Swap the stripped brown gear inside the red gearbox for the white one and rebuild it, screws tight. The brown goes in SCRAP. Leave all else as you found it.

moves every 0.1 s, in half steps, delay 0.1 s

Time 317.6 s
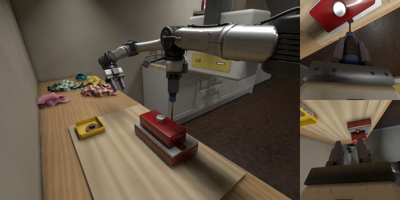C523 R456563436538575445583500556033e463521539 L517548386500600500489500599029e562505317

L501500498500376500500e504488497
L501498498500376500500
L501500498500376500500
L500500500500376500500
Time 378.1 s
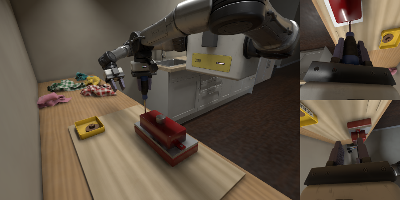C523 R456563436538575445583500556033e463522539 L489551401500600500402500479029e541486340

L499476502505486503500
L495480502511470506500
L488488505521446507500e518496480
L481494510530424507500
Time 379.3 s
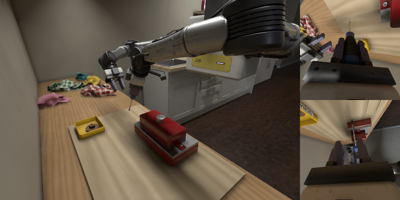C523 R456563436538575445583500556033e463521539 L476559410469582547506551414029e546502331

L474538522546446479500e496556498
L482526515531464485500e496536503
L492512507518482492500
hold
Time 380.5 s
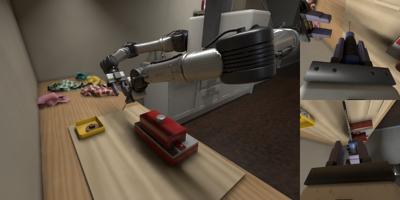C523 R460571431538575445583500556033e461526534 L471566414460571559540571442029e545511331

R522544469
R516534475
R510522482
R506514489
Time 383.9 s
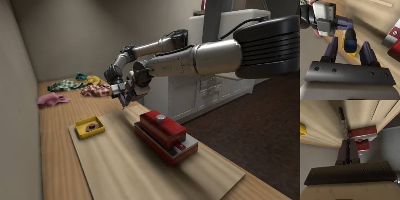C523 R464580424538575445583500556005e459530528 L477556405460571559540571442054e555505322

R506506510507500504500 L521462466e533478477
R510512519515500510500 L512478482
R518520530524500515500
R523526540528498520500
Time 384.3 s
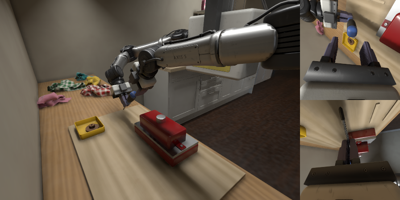C523 R466582426534580451583500556005e459528529 L481548399460571559540571442054e560502319

R525526546531498522500
R525526546533500523500
R525526546533500523500
R525526546533500523500
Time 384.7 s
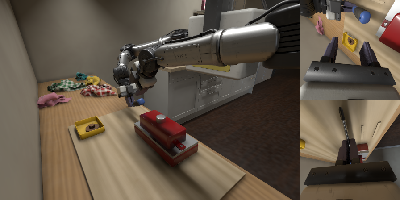C523 R471588435520593470583500556005e459527529 L481548399461571559540571442054e560502319

R525526546534498521500
R524526543531498519500
R522526539527500517500
R516528529520500513500
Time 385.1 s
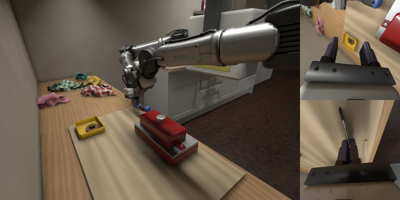C523 R476593445506600492582500557005e458529526 L481548399461571559540571442054e560502319

R511528517513500509500
R505524507
R503518504502500501500
R499510502
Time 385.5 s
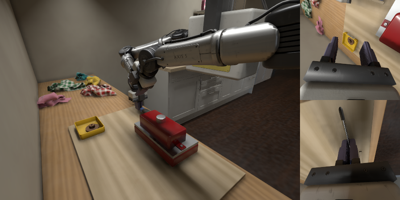C523 R478599448500600500582500557005e458531524 L481548399461571559540571442054e560502319

R500504500
hold
hold
hold
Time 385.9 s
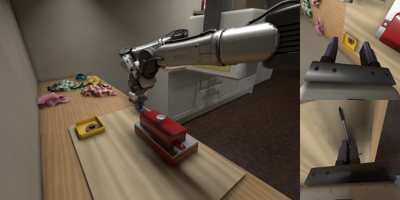C523 R478600448500600500582500557005e458532524 L481548399461571559540571442054e560502319

hold
R498500499
R498502499
R500506500
R500506500
R500506500
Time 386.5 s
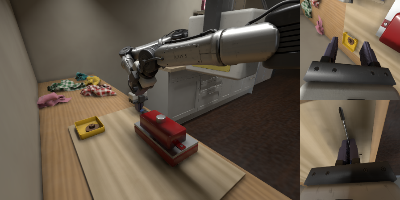C523 R478601448500600500582500557005e458532524 L481548399461571559540571442054e560502319

R500506500
hold
R500502500
R500502500
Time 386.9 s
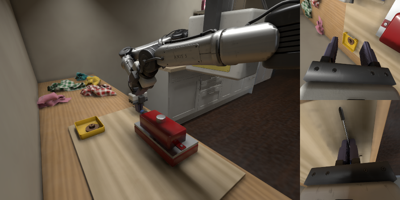C523 R478601448500600500582500557005e458532524 L481548399460571559540571442054e560502319

hold
hold
R500502500502500501529
hold
hold
R500502500500500500500
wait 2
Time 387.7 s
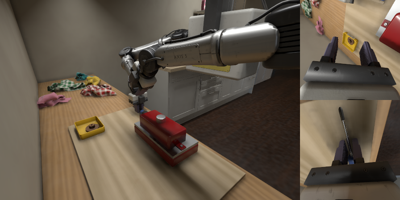C523 R478602448500600500582500557024e458533524 L481548399461571559540571442054e560502319

hold
hold
R500494500
R500484500
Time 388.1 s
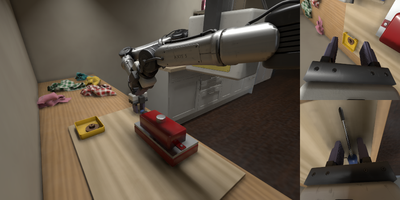C523 R478601448500600500582500557034e458533524 L481548399461571559540571442054e560502319

R500464500
R500444500
R500428500e493460505
R500418500e493458505
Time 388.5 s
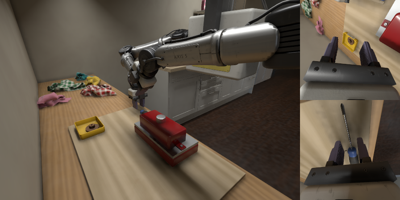C523 R478591448500600500582500557034e457528525 L481548399461571559540571442054e560502319

R498416499
R500422500
R500436500
R500454500
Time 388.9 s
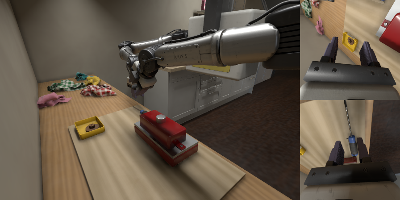C523 R478575448500600500582500557034e457521526 L481548399460571559540571442054e560502319

R500474500
R500490500
hold
hold
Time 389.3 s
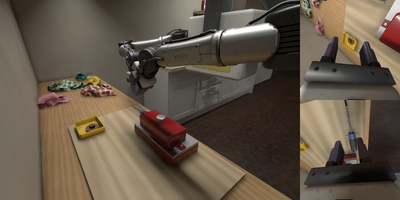C523 R478571448500600500582500557034e456519527 L481548399460571559540571442054e560502319

hold
hold
hold
hold
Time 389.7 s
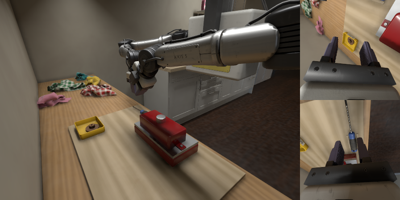C523 R478572448500600500582500557034e456519527 L481548399461571559540571442054e560502319

hold
hold
hold
hold
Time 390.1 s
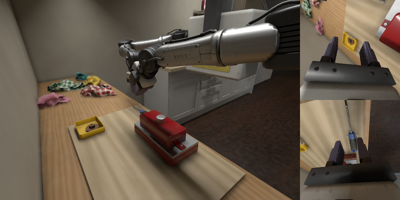C523 R478572448500600500582500557034e456519527 L481548399461571559540571442054e560502319

done
